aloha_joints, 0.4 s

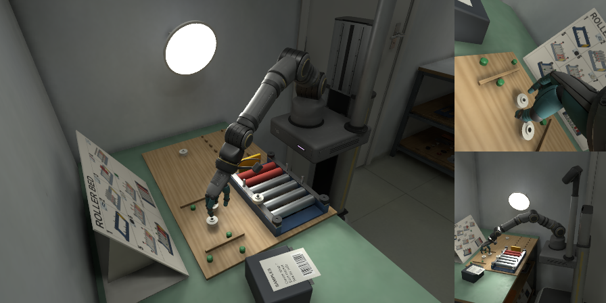R joints -30 51 -8 70 0 24 10, 615 263 64, -1 0 -100, 96 29 -1, 28, tips 13 11 105, 13 67 106, 5 36 62. Torso joints 477. Base. Camera 851 795 647, -38 -74 -55, -88 48 -4
[-0.528, 0.883, -0.136, 1.217, 0.006, 0.414, 0.180, 0.34, 0.013, 0.011, 0.105, 0.013, 0.067, 0.106, 0.005, 0.036, 0.062, 0.477, 0.000, 0.000, 0.000]

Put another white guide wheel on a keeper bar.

[-0.582, 1.014, -0.248, 1.055, 0.006, 0.469, 0.338, 0.35, 0.013, 0.011, 0.105, 0.012, 0.067, 0.106, 0.005, 0.036, 0.063, 0.477, 0.000, 0.000, 0.000]
